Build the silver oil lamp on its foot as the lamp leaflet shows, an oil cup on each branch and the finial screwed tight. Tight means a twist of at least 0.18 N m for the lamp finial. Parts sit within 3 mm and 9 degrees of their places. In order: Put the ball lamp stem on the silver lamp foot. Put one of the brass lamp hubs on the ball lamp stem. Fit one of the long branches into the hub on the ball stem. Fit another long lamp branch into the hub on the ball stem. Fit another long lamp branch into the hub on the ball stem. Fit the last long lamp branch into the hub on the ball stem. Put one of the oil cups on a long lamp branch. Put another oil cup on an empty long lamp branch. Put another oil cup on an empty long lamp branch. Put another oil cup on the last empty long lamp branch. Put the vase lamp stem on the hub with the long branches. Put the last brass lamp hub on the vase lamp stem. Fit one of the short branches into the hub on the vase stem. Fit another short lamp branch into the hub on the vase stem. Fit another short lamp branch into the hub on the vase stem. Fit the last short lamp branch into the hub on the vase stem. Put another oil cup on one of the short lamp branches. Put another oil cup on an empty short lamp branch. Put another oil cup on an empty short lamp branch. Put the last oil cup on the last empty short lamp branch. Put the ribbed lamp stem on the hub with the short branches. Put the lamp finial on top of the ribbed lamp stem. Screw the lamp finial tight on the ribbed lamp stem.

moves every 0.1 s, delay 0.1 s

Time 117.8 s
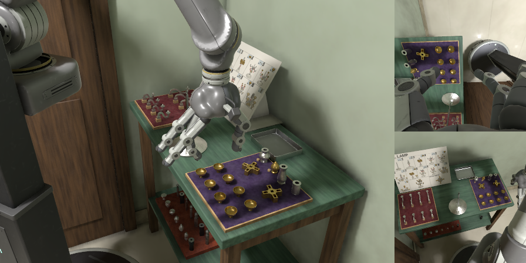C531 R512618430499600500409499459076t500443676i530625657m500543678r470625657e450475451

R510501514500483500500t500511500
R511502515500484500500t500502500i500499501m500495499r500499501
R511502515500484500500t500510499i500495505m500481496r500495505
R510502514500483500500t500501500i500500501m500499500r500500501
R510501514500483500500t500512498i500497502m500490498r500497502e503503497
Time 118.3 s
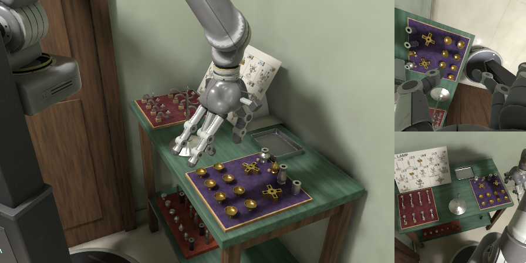C531 R518619438499600500424499435058t500453676i530624658m500535677r470624658e453477452

R510500514500483499500t500502500i500502498m500510502r500502498
R509499514500483500500i500504497r500504497
R509500514500483500500i500503497r500503497
R511501515500484500500i500503497r500503497
R511502515500484500500
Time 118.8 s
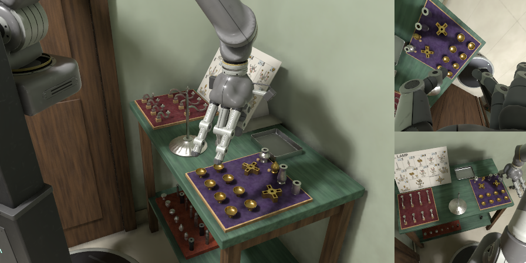C531 R523620446499600499450499413058t500458675i530623658m500539678r470623658e455479452

R511502515501483500500
R510501513501483500500
R508501511500486500500
R508501510500488499500
R506501508500491499500
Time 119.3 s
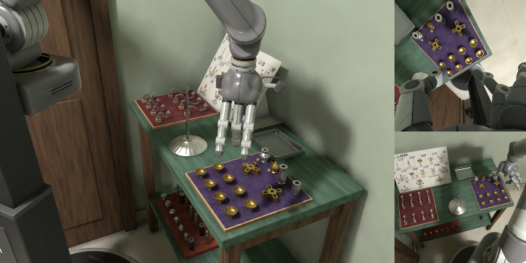C531 R529620453499600499479499402059t500458676i530624657m500540678r470624657e459482452

R504501506500494500500
hold
hold
R500499500
hold
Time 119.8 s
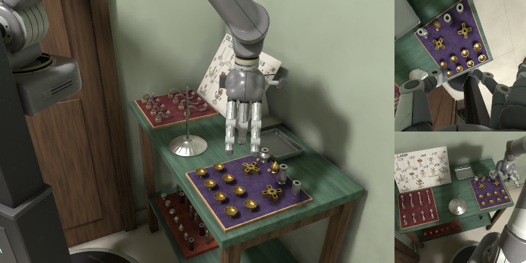C531 R531621456499600499489499401059t500458676i530624657m500540678r470624657e460483453

hold
R500501502500496500500
R501501504500492500500
R503502506500488500500e503503495
R504503508500485500500
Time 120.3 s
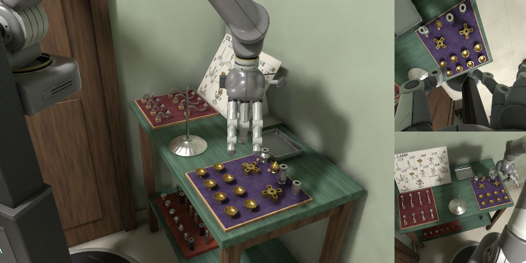C531 R531621457500600499495499400059t500458676i530624657m500540678r470624657e460483453

R503504509500484500500
R503504510500484500500
R504503510500483500500
R504503509500483500500
R504503508500484500500
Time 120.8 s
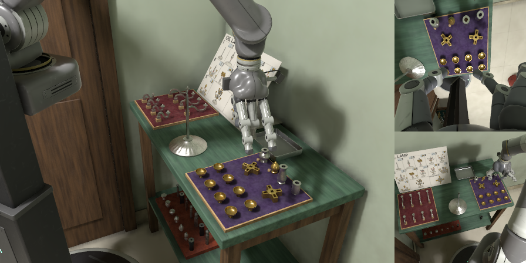C531 R533623463500600499529499404059t500458676i530624657m500540678r470624657e463486451

R504503509501484500500
R503503509501483500500
R503502509500484499500e503504496
R504502509500484499500
R503502509500484500500
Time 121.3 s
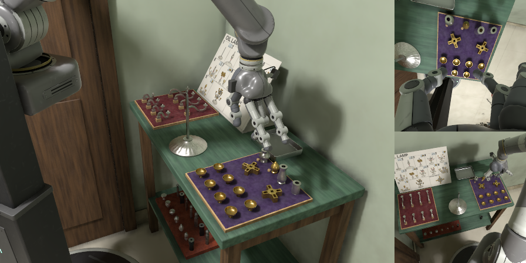C531 R535625467500600499555499416059t500458676i530624657m500540678r470624657e464488450

R503503509500484500500
R504503509500483500500
R504502509500483500500
R504502510500484500500
R503503510500484500500
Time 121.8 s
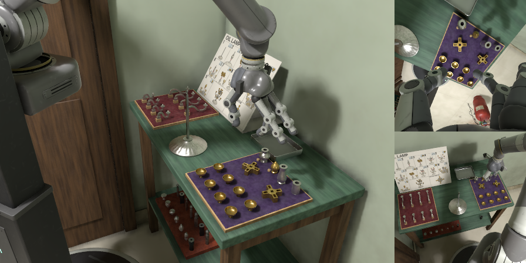C531 R537626472500600499579499438059t500458676i530624657m500540678r470624657e467491450

R503503510500484500500
R503503509500484500500
R504503509500484500500e504507496
R504503509500483500500
R504503509500483500500
